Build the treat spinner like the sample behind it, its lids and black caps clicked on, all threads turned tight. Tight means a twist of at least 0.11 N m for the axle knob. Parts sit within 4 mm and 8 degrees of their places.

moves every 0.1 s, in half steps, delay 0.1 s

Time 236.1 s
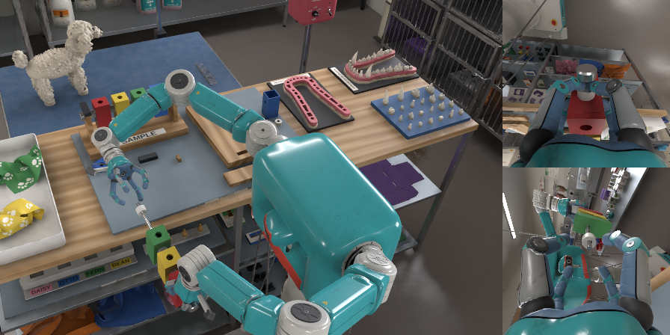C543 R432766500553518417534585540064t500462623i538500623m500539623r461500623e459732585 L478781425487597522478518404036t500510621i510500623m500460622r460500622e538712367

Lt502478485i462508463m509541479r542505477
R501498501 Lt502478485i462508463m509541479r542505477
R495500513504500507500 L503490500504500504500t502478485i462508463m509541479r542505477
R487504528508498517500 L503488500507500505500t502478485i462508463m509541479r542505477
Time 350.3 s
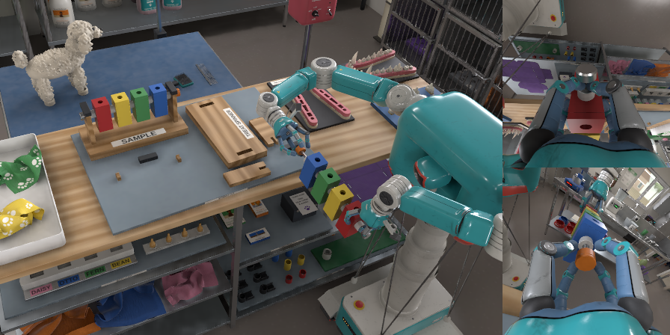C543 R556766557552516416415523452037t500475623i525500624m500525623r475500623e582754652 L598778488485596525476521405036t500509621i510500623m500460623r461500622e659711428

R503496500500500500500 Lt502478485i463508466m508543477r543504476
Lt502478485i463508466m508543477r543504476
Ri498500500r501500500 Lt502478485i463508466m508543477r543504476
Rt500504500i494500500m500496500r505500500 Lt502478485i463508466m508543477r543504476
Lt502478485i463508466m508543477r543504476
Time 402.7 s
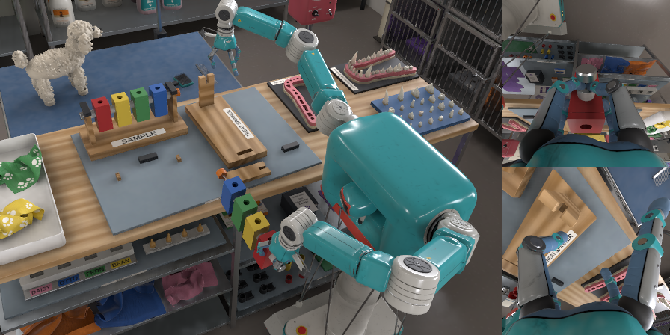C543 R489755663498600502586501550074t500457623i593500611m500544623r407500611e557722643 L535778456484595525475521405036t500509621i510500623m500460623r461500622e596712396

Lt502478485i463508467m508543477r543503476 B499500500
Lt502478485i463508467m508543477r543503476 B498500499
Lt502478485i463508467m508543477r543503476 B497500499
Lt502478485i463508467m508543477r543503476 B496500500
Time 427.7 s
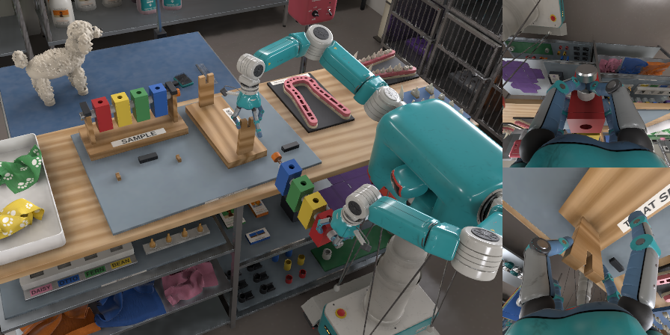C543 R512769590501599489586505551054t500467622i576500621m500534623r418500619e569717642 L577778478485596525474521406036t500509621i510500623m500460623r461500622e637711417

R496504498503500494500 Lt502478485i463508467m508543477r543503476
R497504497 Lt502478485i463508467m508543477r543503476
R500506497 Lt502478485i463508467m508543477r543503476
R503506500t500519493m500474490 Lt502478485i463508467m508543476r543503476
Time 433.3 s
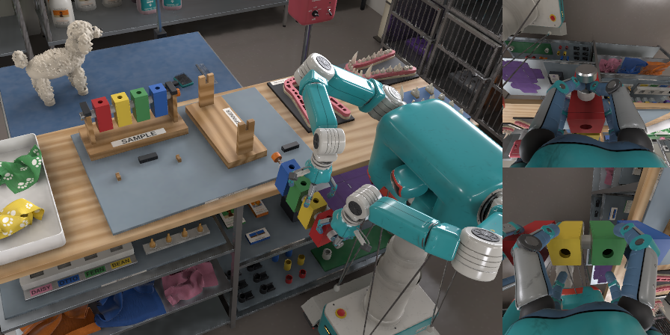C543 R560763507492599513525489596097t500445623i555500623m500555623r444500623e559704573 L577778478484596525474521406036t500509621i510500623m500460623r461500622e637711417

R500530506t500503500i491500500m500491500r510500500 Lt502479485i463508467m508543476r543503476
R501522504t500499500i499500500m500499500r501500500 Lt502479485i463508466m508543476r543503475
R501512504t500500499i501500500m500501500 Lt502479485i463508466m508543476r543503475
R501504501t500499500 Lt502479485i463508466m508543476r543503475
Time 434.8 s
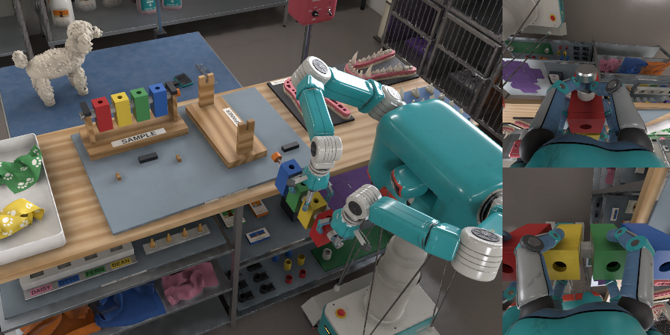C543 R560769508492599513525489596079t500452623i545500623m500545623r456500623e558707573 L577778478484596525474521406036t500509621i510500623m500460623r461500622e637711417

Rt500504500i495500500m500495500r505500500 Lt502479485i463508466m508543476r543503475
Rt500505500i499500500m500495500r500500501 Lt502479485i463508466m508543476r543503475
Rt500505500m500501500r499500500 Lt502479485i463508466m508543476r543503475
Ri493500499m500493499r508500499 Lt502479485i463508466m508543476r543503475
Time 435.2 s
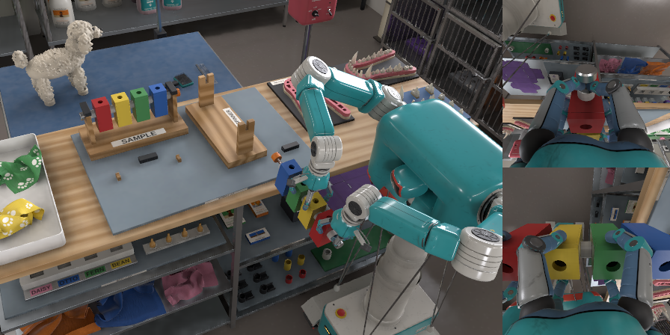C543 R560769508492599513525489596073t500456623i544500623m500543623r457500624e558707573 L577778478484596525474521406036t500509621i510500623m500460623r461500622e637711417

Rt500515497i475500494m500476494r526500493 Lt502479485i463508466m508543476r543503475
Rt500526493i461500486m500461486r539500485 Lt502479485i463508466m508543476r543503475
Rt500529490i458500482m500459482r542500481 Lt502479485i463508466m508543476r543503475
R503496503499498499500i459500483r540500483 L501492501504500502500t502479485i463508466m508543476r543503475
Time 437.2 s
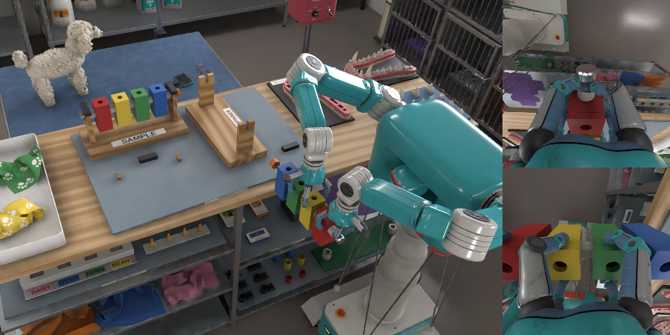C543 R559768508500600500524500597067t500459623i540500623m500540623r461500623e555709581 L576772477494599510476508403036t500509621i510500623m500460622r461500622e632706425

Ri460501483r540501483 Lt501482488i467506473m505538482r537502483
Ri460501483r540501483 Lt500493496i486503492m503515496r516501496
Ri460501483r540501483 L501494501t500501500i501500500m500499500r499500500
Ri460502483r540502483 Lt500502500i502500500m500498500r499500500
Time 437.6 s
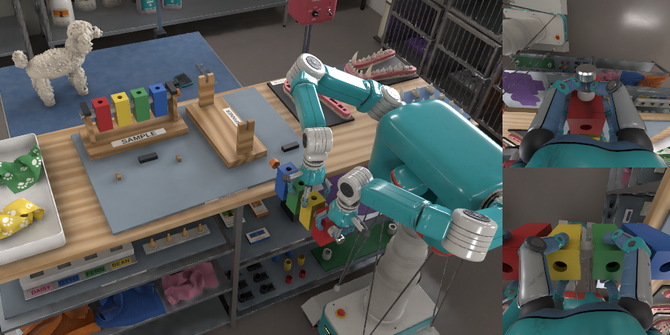C543 R559768508500600500524500597067t500459623i540500623m500540623r461500623e555709581 L576772477494599510476508403038t500510622i511500623m500459623r459500623e632706425

Ri460502483r540502483 Lt500503500i503500500m500498500r498500500
Ri460502483r540502483 Lt500504500i504500500m500497500r497500500
Ri460502482r540502482 Lt500521501i520500500m500489500r489500500
Ri460502483r540502483 Lt500532501i536500499m500479500r479500500
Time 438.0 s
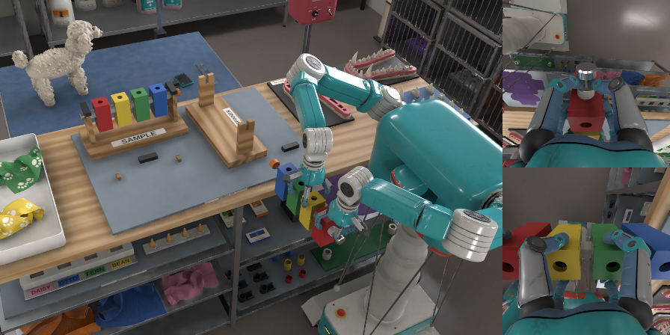C543 R559769508500600500524500597067t500459623i540500623m500540623r461500623e555709581 L576772478494599510476509403051t500518622i517500623m500454623r454500623e633706425

Ri460502483r540502482 Lt500534501i537500499m500474500r475500500
Ri460502483r540502482 Lt500524500i527500500r481500500
Ri460502483r540502482 Lm500493500r492500500
Ri460502483r540502483 Lm500502500r501500500
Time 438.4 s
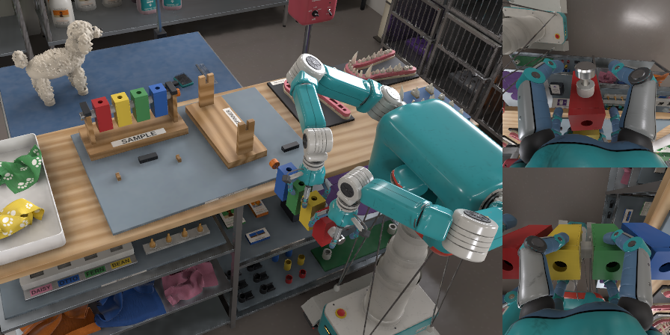C543 R559769508500600500524500597067t500459623i540500623m500540623r461500623e555709581 L576772478494599510476509403109t500551623i551500623m500429623r430500623e633706425

Ri460502483r540502482 Lt500502500m500506500r506500500
Ri460502483r540502482 Lm500506500r507500500
Ri460502483r540502482 Lm500506500r506500500
Ri460502483r540502482 Lm500506500r506500500
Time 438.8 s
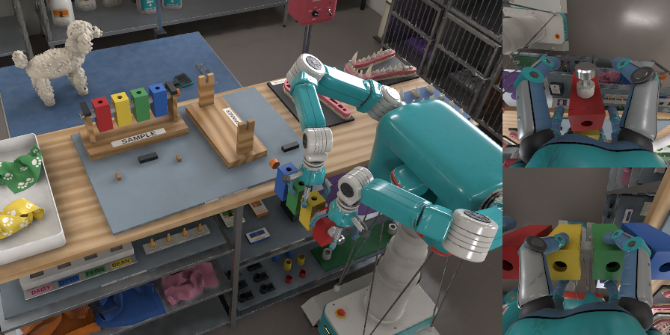C543 R559769508500600500524500597067t500459623i540500623m500540623r461500623e555709581 L576772478494599510476509403105t500554623i554500623m500436623r436500623e633706425

Ri460502483r540502482 Lm500507500r506500500
Ri460502483r540502482 Lm500507500r507500500
Ri460503483r540503482
Ri460503483r540503482 Lm500503500
Ri460503483r540503482
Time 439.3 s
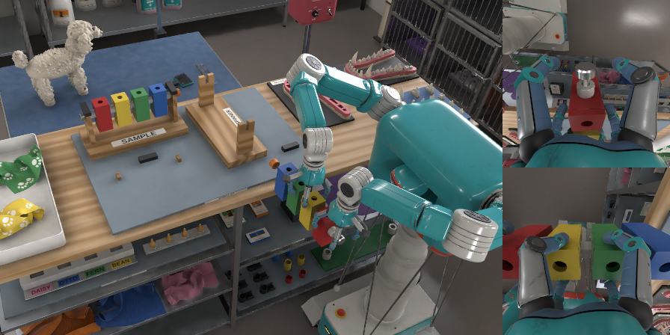C543 R559769508500600500524500597067t500459623i540500623m500540623r461500623e555709581 L576772478494599510476509403096t500554623i554500623m500445623r445500623e633706425

Ri460503483r540503482
Ri460503483r540503482
Ri460503483r540503482
Ri460503483r540503482
Ri460503483r540503482
Ri460503483r540503482 L503496500
Ri460503483r540503482 L503492500
Ri460503483r540503482 L504486502
Ri460503483r540503482 L504474502
Ri460503483r540503482 L503464500
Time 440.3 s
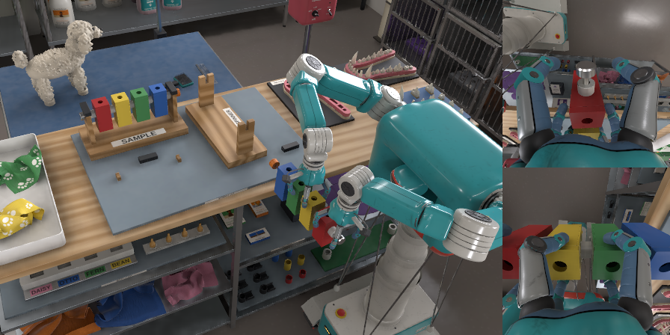C543 R559769508500600500524500597067t500459623i540500623m500540623r461500623e555709581 L576769478494599510476509403096t500554623i554500623m500445623r445500623e633705425

Ri460503483r540503482 L504460499
Ri460503483r540503482 L504460499
Ri460503483r540503482 L503468500
Ri460504483r540503482 L503478500
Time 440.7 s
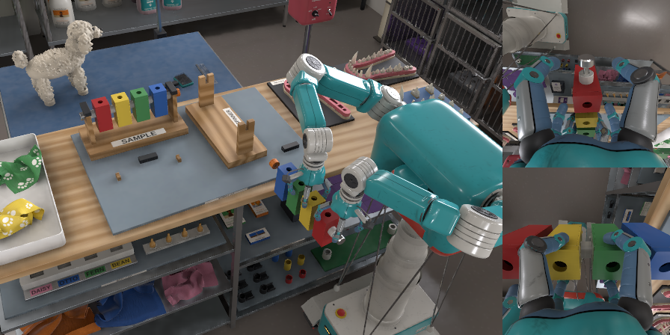C543 R559769508500600500524500597067t500459623i540500623m500540623r461500623e555709581 L576762477494599511476509403096t500554623i554500623m500445623r445500623e635702426

Ri460504483r540504482
Ri460504483r540504482
Ri460504483r540504482
Ri460504483r540504482 L501496501
Ri460504483r540504482 Lt500498500i497500500m500503500r503500500
Ri460504483r540504482 L503498500t500490500i489500500m500511500r511500500
Ri460504483r540504482 L504498499499500499500t500490500i489500500m500511500r511500500
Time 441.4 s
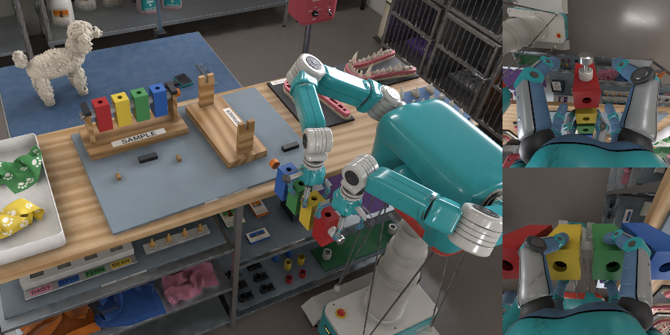C543 R559769508500600500524500597067t500459623i540500623m500540623r461500623e555709581 L576761477494599510476509403095t500554623i554500623m500446623r446500623e635702426

Ri460504483r540504482 L506500497496500498500t500491500i489500500m500511500r511500500
Ri460504483r540504482 L506500495494500497500t500495500i488500500m500512500r512500500
Ri460504483r540504482 L509502492494500497500t500496500i488500500m500512500r512500500
Ri460504483r540504482 L509502492494500497500t500492500i489500500m500512500r511500500
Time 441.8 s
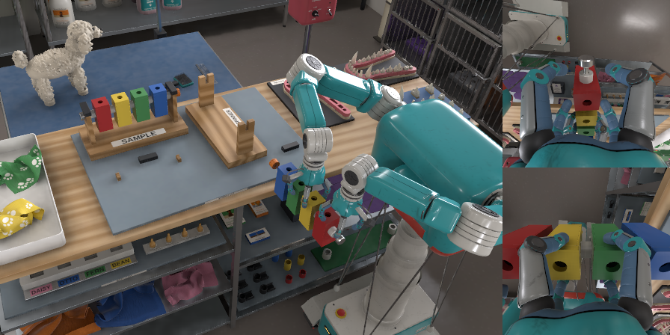C543 R559769508500600500524500597067t500459623i540500623m500540623r461500623e555709581 L577761476496600508476507403069t500543623i539500624m500460623r461500624e635702426

Ri460504483r540504482 L508502490494500497500t500488500i494500500m500505500r506500500
Ri460504483r540504482 L506500492494500497500t500494500i498500500r502500500
Rt500526492i460504483r540504482 L507500493496500496500t500491497i485500495m500515495r515500495
Ri460504483r540504482 L507500493496500496500t500497500i498500500m500502500r502500500
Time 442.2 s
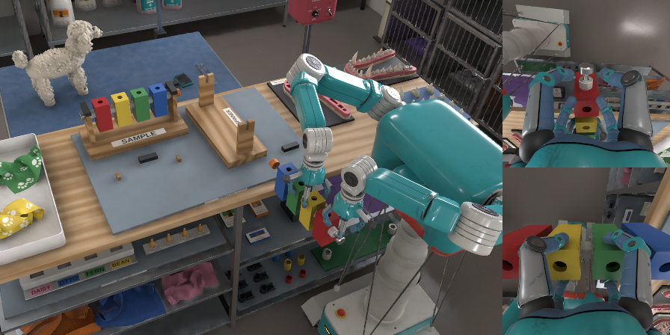C543 R559769508500600500524500597067t500459623i540500623m500540623r461500623e555709581 L578762474498600504476503403051t500533623i531500623m500468623r469500623e635701426

Ri460504483r540504482 L506500495496500498500t500491497i488500496m500512496r512500496
Ri460504483r540504482 L506500497496500498500t500500501i505500502m500495502r495500502
Ri460504483r540504482 L504502499
Ri460504483r540504482 L503504500i507500502
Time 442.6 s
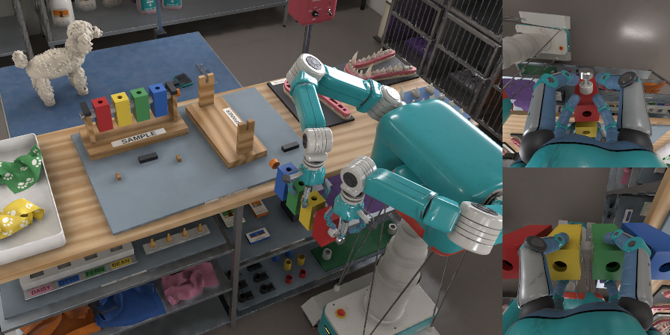C543 R559769508500600500524500597067t500459623i540500623m500540623r461500623e555709581 L579763473501600501476501403039t500527622i525500622m500475622r475500622e635701427

Ri460504483r540504482 L503512500
Ri460504483r540504482 L503520500
Ri460504483r540504482 L501526501
Ri460504483r540504482 L501528501
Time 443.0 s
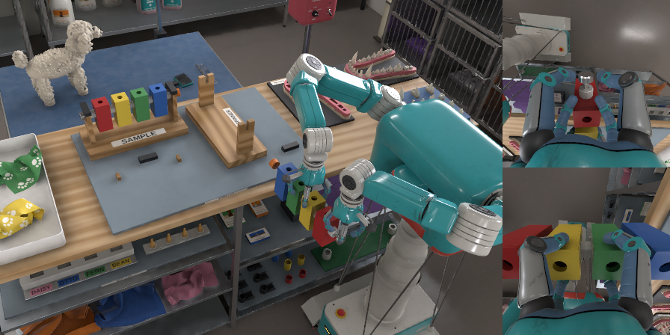C543 R559769508500600500524500597067t500459623i540500623m500540623r461500623e555709581 L579767472501600501476501403045t500529623i530500623m500471623r471500623e634703426

Ri460504483r540504482 L501526501
Ri460504483r540504482 L504524502
Ri460504483r540504482 L504518502
Ri460504483r540504482 L501510501
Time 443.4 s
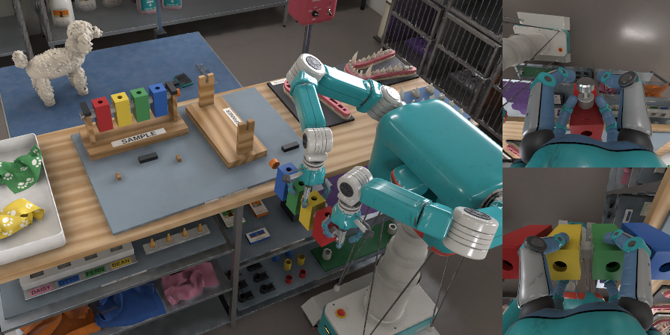C543 R559769508500600500524500597067t500459623i540500623m500540623r461500623e555709581 L579773472501600501476501403045t500529623i530500623m500471623r471500623e633705426

Ri460504483m499460483r540504482 L501502501
Ri460504483m499460483r540504482
Ri460504483m499460483r540504482
Ri460505483m499460483r540504482
Ri460505483m499460483r540504482
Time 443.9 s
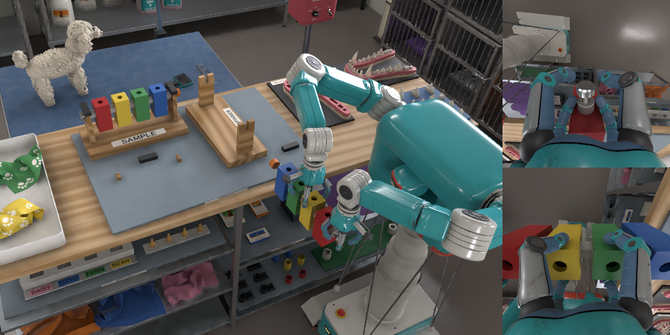C543 R559769508500600500524500597067t500459623i540500623m500540623r461500623e555709581 L579774472501600501476501403045t500529623i530500623m500471623r471500623e632706426

Ri460505483m499460483r540505482
Ri460505483m499460483r540505482 L503498500
Ri460505483m499460483r540505482 L503500500
Ri460505483m499460483r540505482
Ri460505483m499460483r540505482
Ri460505483m499460483r540505482
Ri460505483m499460483r540505482
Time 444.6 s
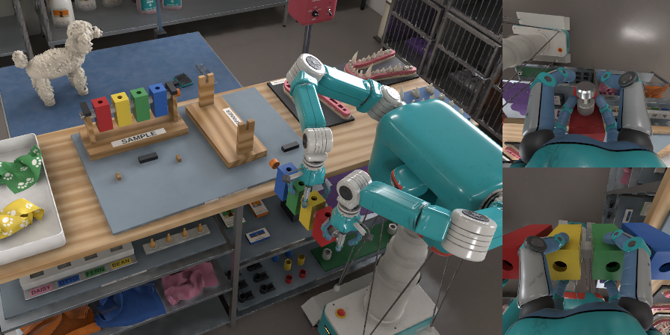C543 R559769508500600500524500597067t500459623i540500623m500540623r461500623e555709581 L579775472501600501476501403045t500529623i530500623m500470623r471500623e632706425

Ri460505483m499460483r540505482 Lt500496500i495500500m500505500r506500500
Ri460505483m499460483r540505482
Rt500525492i460505483m499460483r540505482 Lt500495500i495500500m500506500
Ri460505483m499460483r540505482 Lt500495500i495500500m500506500r506500500
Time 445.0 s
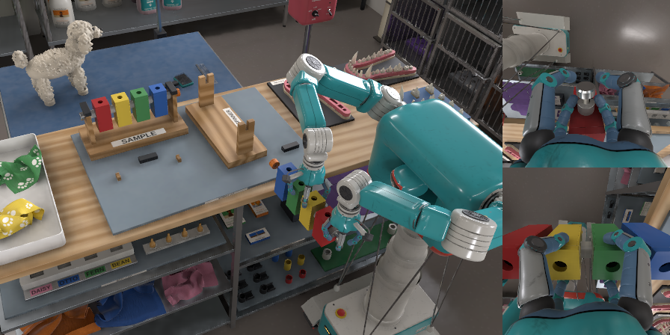C543 R559769508500600500524500597067t500459623i540500623m500540623r461500623e555709581 L579775472501600501476501403039t500526623i526500623m500474624r475500623e632706425

Ri460505483m499460483r540505482 Lt500496500i495500500m500506500r506500500
Ri460505482m499460483r540505481 Lt500496500i495500500m500507499r506500500
Ri460505483m499460483r540505482 Lt500496500i495500500m500507499r506500499
Ri460505483m499460483r540505482 Lt500496501i495500500m500506500r506500500
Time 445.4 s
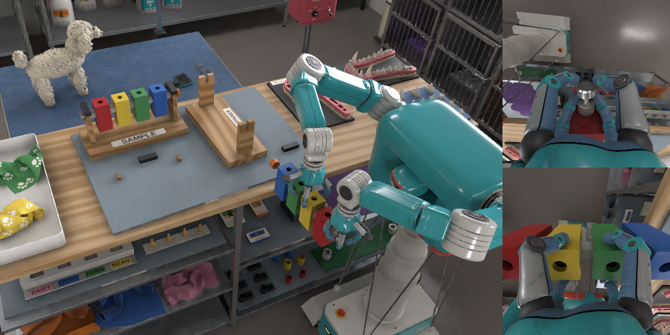C543 R559769508500600500524500597067t500459623i540500623m500540623r461500623e555709581 L579775472501600501476501403027t500521623i521500623m500480623r481500624e632706425

Ri460505483m499460483r540505482 Lt500495500i494500500m500505500r506500500
Ri460505483m499460483r540505482 Lt500501500i499500500m500505500r505500500
Ri460505483m499460483r540505482 Lt500499499i497500499m500502499r502500499
Ri460505483m499461483r540505482 Lt500485493i480500489m500518490r519500489
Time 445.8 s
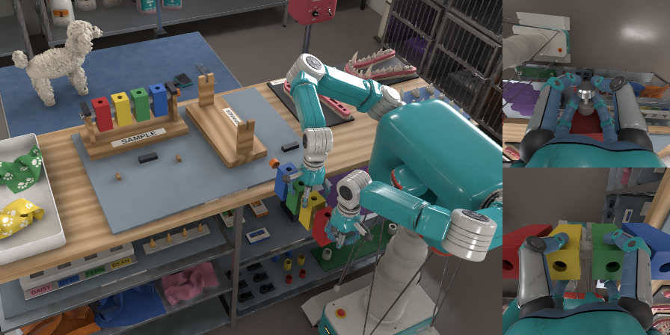C543 R559769508500600500524500597067t500459623i540500623m500540623r461500623e555709581 L579775472501600501476501403022t500519624i519500624m500484624r485500624e632706425

Ri460505482m499460483r540505481 Lt500472483i464500473m500533474r534500473
Ri460505483m499460483r540505482 Lt500466473i456500457m500541458r542500457
Ri460505483m499460483r540505482 Lt500467474i458500459m500540460r541500458
Ri460505482m499460483r540505482 Li459500461m500540461r541500459
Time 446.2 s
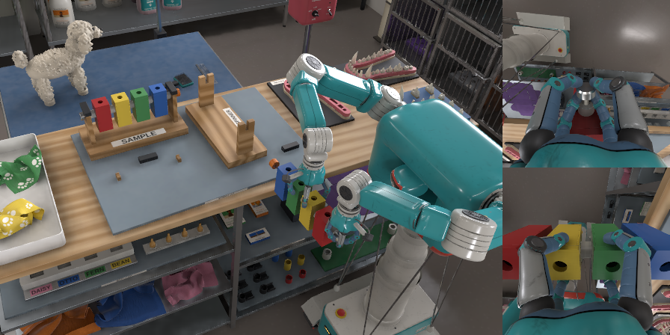C543 R559769508500600500524500597067t500459623i540500623m500540623r461500623e555709581 L579775472501600501476501403015t500515622i516500622m500487622r487500622e632706425

Ri460505482m499460483r540505482 L503496500t500469476i459500462
Ri460505482m499460483r540505482 L504496499
Ri460505482m499460483r540505482 L506496497
Ri460505482m499461483r540505482
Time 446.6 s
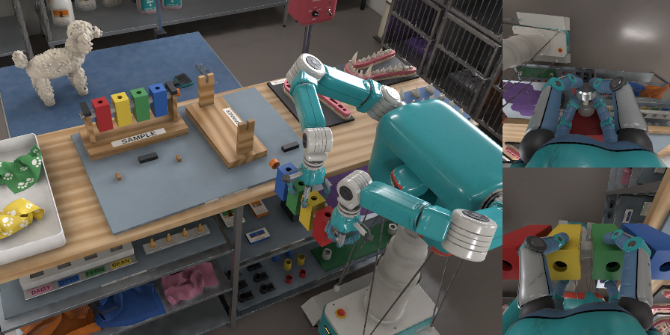C543 R559769508500600500524500597067t500459623i540500623m500540623r461500623e555709581 L580775472501600501476501403015t500515622i515500622m500487622r487500622e633706425

Ri460505483r540505482
Ri460505483r540505482
Ri460505483r540505482
Ri460505483r540505482
Ri460505483r540505482
Ri460505483r540505482 Lt500481488i473500482m500526482r527500481
Ri460505483r540505482 Lt500498499i497500499m500503499r503500499
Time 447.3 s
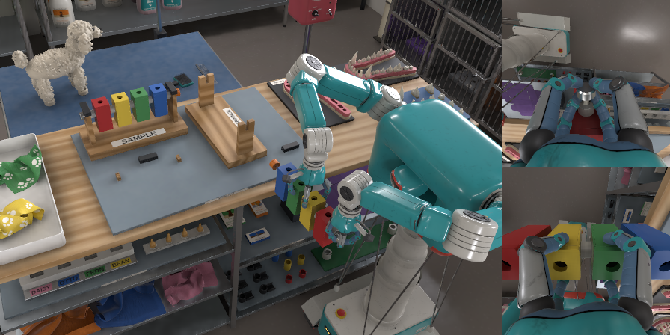C543 R559769508500600500524500597067t500459623i540500623m500540623r461500623e555709581 L580775472501600501476501403015t500516622i516500622m500487622r487500622e633706425

Ri460506483r540505482 Lt500501500i501500500m500499500r499500500
Ri460506483r540505482 Lt500502500i502500500m500498500r498500500
Rt500525493i460506483r540505482 Lt500503499i502500499m500497499r497500499
Ri460506483r540505482 Lt500506500i505500500m500493500r491500500
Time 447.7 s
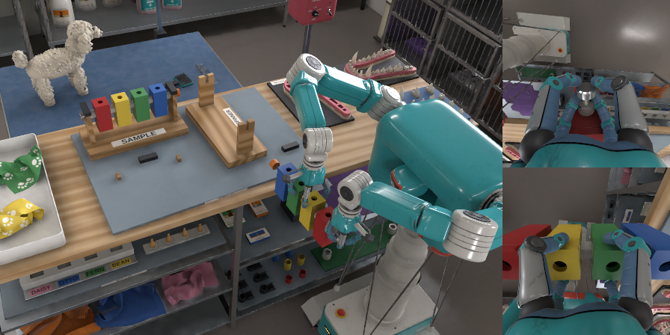C543 R559769508500600500524500597067t500459623i540500623m500540623r461500623e555709581 L580775472501600501476501403022t500519623i519500623m500483622r483500623e633706425

Ri460506483m499460483r540506482 Lt500507500i507500500m500491500r490500500
Ri460506483m499460483r540506482 Lt500504500i505500500m500491500r492500500
Ri460506482m499460483r540506481 Lt500501500m500496500r497500500
Ri460506482m499460483r540506481 Li501500500
